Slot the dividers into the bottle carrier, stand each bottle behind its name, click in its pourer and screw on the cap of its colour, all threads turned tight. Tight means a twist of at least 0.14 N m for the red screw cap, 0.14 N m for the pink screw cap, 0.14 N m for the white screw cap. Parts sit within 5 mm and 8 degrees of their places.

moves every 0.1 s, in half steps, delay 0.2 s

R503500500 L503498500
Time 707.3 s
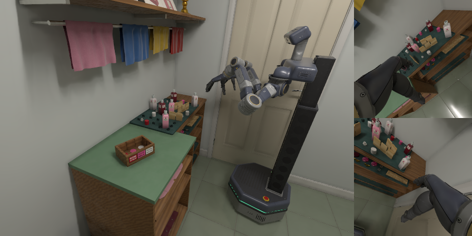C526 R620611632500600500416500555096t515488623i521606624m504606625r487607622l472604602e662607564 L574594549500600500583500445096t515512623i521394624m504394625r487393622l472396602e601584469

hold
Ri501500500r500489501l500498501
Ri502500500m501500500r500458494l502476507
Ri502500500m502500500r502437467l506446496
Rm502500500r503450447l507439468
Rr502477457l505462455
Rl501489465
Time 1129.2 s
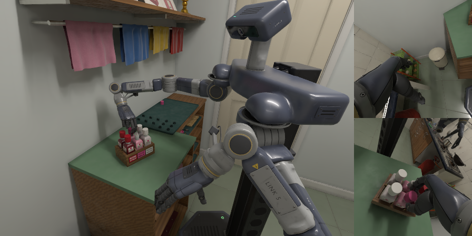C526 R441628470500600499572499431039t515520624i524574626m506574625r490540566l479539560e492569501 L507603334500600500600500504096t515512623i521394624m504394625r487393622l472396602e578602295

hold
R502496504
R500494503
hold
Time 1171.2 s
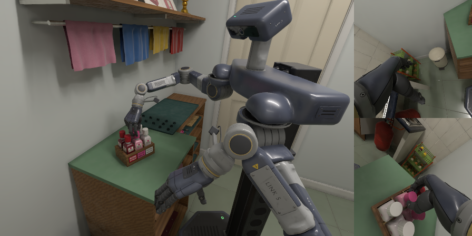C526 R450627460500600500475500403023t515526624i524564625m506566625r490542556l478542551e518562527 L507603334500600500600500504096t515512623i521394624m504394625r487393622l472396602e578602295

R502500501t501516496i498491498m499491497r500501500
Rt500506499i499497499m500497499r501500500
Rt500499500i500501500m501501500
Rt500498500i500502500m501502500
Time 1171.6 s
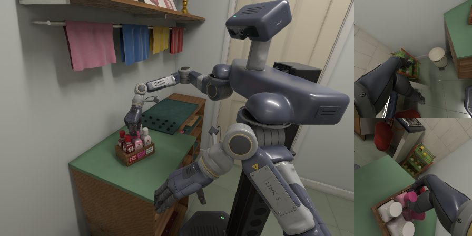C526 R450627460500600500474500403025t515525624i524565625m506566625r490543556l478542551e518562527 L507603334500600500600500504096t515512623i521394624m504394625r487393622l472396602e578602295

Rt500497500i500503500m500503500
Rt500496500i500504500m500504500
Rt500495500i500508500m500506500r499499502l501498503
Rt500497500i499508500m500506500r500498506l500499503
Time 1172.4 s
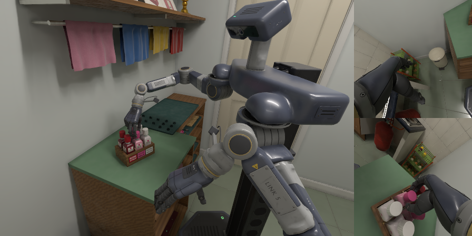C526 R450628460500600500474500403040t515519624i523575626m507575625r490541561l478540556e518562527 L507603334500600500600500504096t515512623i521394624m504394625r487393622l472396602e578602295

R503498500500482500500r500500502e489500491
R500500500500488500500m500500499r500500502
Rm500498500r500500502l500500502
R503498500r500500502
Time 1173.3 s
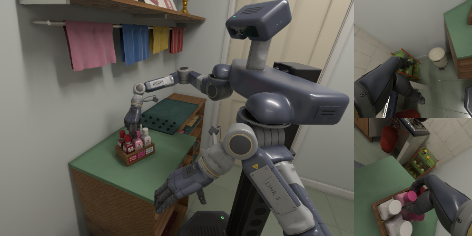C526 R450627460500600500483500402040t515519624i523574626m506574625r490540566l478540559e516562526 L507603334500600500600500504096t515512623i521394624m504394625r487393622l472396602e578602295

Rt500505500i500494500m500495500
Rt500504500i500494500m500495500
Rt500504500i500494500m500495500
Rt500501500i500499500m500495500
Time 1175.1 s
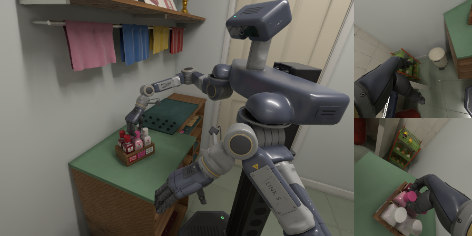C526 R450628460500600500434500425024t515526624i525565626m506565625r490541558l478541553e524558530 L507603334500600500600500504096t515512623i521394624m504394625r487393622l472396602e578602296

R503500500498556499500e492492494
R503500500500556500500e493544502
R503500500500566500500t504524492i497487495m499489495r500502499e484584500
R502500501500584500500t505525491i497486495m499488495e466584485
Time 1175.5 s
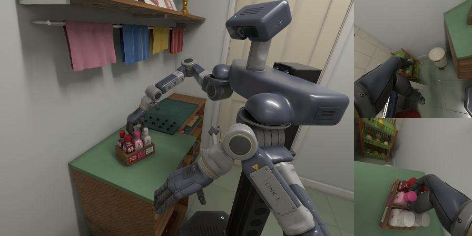C526 R451628460500600500407500464024t514527624i525565626m507565625r490542556l478542551e522555529 L507603334500600500600500504096t515512623i521394624m504394625r487393622l472396602e578602295

R499500502500598500500t505525492
R500500500500602500500
R500498500503602500500m500489496e415524434
R500498500503602500500e415520421
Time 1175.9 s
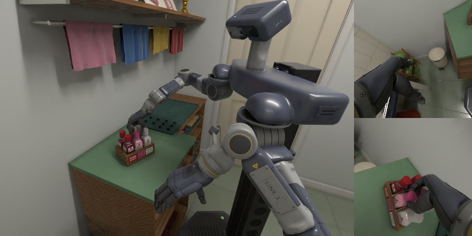C526 R450628460500600499402500522023t515527624i524565625m506565625r490543556l478542551e511569522 L507602335500600500600500504096t515512623i521394624m504394625r487393622l472396602e578602295

R502500501501602498500e425506421
R504500501501602498500e432468422
R504500501501584498500e448450434
R502498501501544498500
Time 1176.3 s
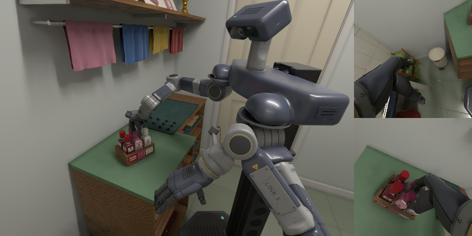C526 R450628460500600499444500583023t515526624i524565625m506565625r490543556l478542551e495568506 L507603334500600500600500504096t515512623i521394624m504394625r487393622l472396602e578602296

R502498501
hold
hold
hold
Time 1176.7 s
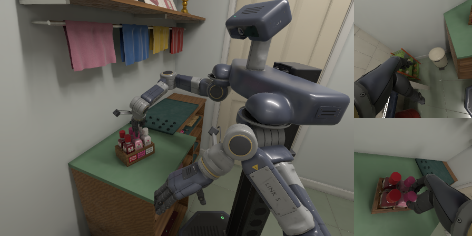C526 R450628460500600500470500595023t515527624i524565625m506565625r490543556l478542551e492564502 L507603334500600500600500504096t515512623i521394624m504394625r487393622l472396602e578602296

Rt503521494i498489497m500491497
Rt501508498i499496499m500497499
Rt500499500i500501500m500501500
Rt500498500i500502500m500502500
Rt500497500i500503500m500503500
Rt500497500i500504500m500504500
Rt500495500i500506500m500506500r500499502l500500502
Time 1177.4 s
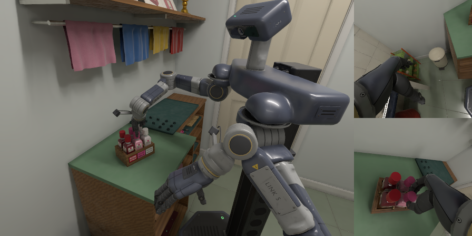C526 R450628460500600500470500595028t515524624i524567626m506567625r490543556l478542551e492564502 L507603334500600500600500504096t515512623i521394624m504394625r487393622l472396602e578602296

Rt500496500m500505500r500498506l501498505
Rt500498500i499503500r500498504l500499503
Rr500497504l501498505
R502500501500496500500i499502500r500498504e498490499
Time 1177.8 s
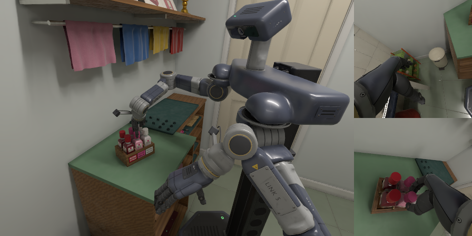C526 R450628460500600500470500595039t515519624i524573626m506573625r490541560l478540555e492564502 L507603334500600500600500504096t515512623i521394624m504394625r487393622l472396602e578602296

R502500501499466502500e512458517
R502500501499430502500l500500502e530446539
R503498503500412500500r500501502e548474562
R503498503500408500500
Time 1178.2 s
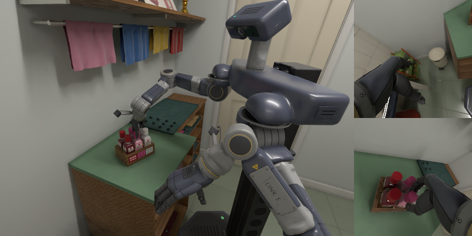C526 R450628459500600500453500589039t515519624i523574626m506574625r490539564l479539558e495557506 L507603334500600500600500504096t515512623i521394624m504394625r487393622l472396602e578602296

R502500501498408499500i501500500e565484566
R500500500498406499500i501499500
R498500499500406500500m501505501e574482557
R499500502499410502500m501506501e567476541
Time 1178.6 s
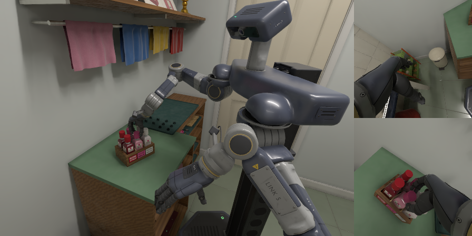C526 R451628460501600500408500538037t515519624i524574626m506569624r490540565l478539559e509554520 L508602334500600500600500504096t515512623i521394624m504394625r487393622l472396602e578602295

R502500501497422500500m500502500
R502498501497434500500
R502498501500440500500m500499500e522492510
R500498500500442500500m500499500
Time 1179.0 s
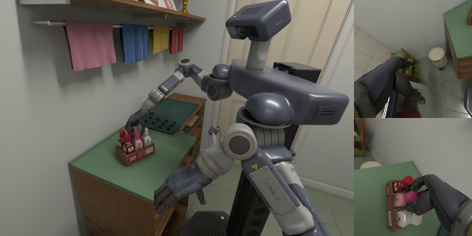C526 R451628460500600500405500470040t515519624i524573626m506575625r490540566l478539559e520549527 L507603334500600500600500504096t515512623i521394624m504394625r487393622l472396602e578602295

R500498500499444502500
R500498500499444502500i500501500e513564516
R501500498500438500500e510612513
R503500500500426500500e493616497
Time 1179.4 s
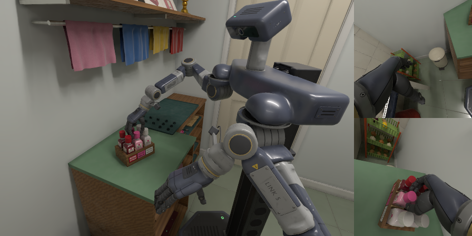C526 R450628460500600500422500438039t515519624i524573626m506574625r490540566l478539559e524556530 L507603334500600500600500504096t515512623i521394624m504394625r487393622l472396602e578602295

R503500500500428500500
R505500494500456500500
hold
Rm500502500
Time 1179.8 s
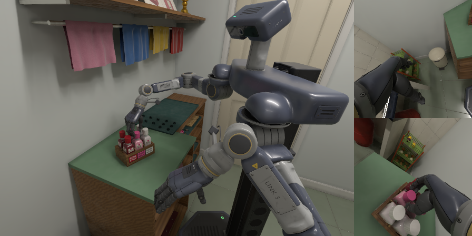C526 R450628460500600499462499408039t515519624i524574626m506573625r490540566l478539559e522573528 L507603335500600500600500504096t515512623i521394624m504394625r487393622l472396602e578602295

hold
hold
hold
R502500501
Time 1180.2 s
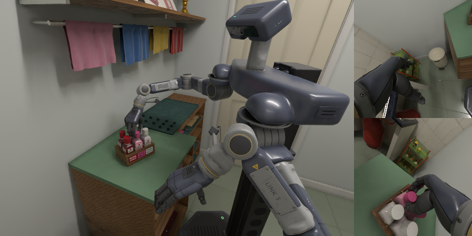C526 R451628460500600499462499407040t515519624i524574626m506574625r490540566l478539559e521573528 L507602334500600500600500504096t515512623i521394624m504394625r487393622l472396602e578602295

R502502501m500501501
hold
R502500501
hold
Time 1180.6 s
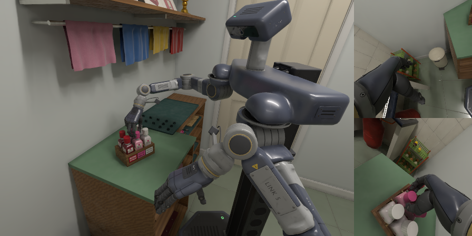C526 R450628460500600500462500407040t515519624i524574626m506574626r490540566l478539559e521573528 L507603334500600500600500504096t515512623i521394624m504394625r487393622l472396602e578602295

hold
hold
R501494498m500500499
R503492500
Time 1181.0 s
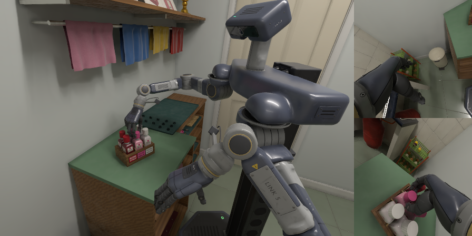C526 R450628460500600500462500407040t515519624i524574626m506575626r490540566l478539559e521573528 L507603334500600500600500504096t515512623i521394624m504394625r487393622l472396602e578602295

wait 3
Rm500500501
hold
R501498498
hold
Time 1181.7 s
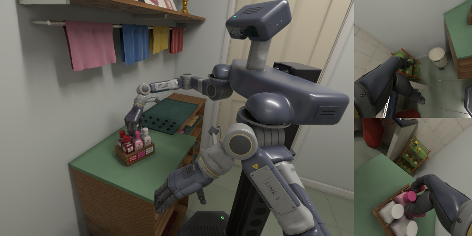C526 R451627460500600500462500407039t515519624i524574626m507574626r490540566l478539559e522572528 L507603334500600500600500504096t515512623i521394624m504394625r487393622l472396602e578602295

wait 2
Rt500505500i500494500m500494500
hold
Rt500505500i500494500m500494500
Rt500504500i500494500m500494500
Rt500504500i500494500m500494500
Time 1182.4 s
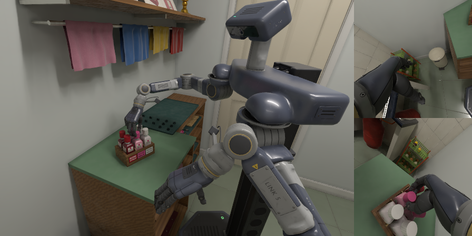C526 R451627460500600500462500407029t515524624i524568626m507568626r490540566l478539559e521572528 L507603334500600500600500504096t515512623i521394624m504394625r487393622l472396602e578602295

Rt500501500i500498500m500498499
Rt501511497i499495498m499495497r500500499l501500499
Rt502521494i498491497m499491496r500500497l501500497
Rt503526492i498488496m499488495
Rr500500497
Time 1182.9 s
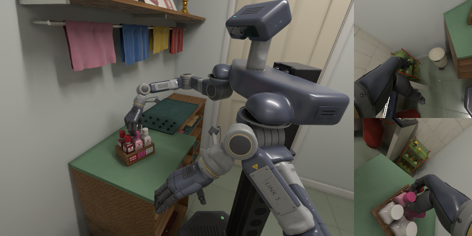C526 R450627460500600500462500407026t515525624i524566626m506566625r490540565l479539559e521572528 L507603334500600500600500504096t515512623i521394624m504394625r487393622l472396602e578602295

R502498501500516500500t502525492i498486496m500486495r500500497l501500498
R502498501500548500500l501500498e520468514
R503500500502570501500t503525492r500500497l500500498
R503500500502572501500t503524492i498487496m499487495l500500498
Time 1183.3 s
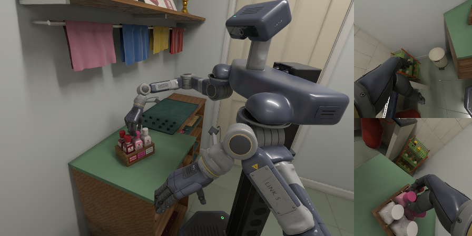C526 R450627460500600500448500415024t514526624i524565625m507565626r490540561l479539555e524569530 L507603334500600500600500504096t515512623i521394624m504394625r487393622l472396602e578602295

R503500500498568499500i498488496m499488495r500501497l500500498e498460499
R503500500498568499500t504525492i498487496m499487495l500501498e496504499
R503500500500570500500
R502500501500576500500t505525492m499486494r499501499l500501499
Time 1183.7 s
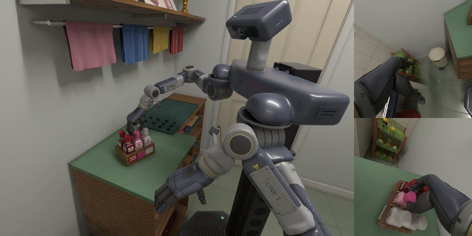C526 R451627460500600500415500447024t514526624i524565625m507566626r490540558l479540553e525562530 L507603334500600500600500504096t515512623i521394624m504394625r487393622l472396602e577602295

R502500501500582500500l500501499
R502500501500588500500
R502500501500590500500i497487496m500487495r500501499l500501499
R500498500500588500500e424516441
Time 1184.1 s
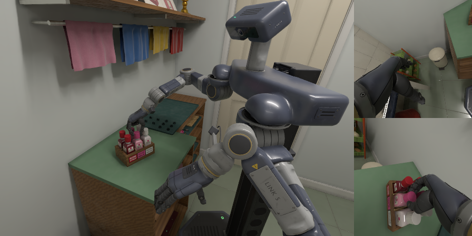C526 R451627460500600500401500511024t514526624i525565625m506565625r490541557l478541552e516567526 L507603334500600500600500504096t515512623i521394624m504394625r487393622l472396602e577602295

R503498500500576500500
R502500501500562500500
R502498501501556498500e458514456
R503498503501556498500e460502455
